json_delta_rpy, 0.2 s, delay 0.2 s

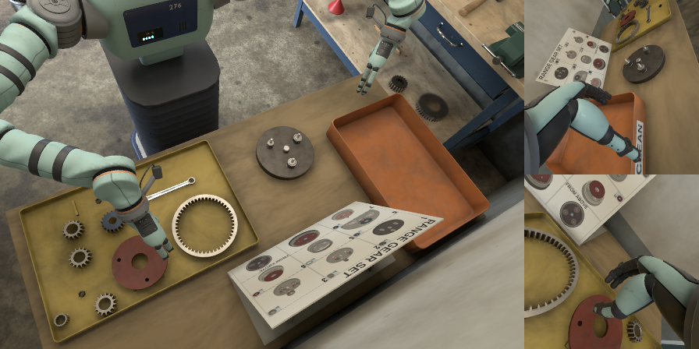R 604 -219 110, 0 1 -100, 99 10 0, 35, tips 13 15 105, 20 63 105, 6 63 105. L 437 461 177, 0 0 -100, -64 77 -1, 81, tips 13 10 103, 18 -89 104, 3 -90 105. Base. Camera 833 -184 890, -32 29 -90, 47 88 12

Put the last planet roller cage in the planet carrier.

{"right": {"position": {"x": 9.4, "y": -52.0, "z": -1.3}, "rotation": {"roll": -0.3, "pitch": -0.3, "yaw": -1.2}, "grip": 0.44}}
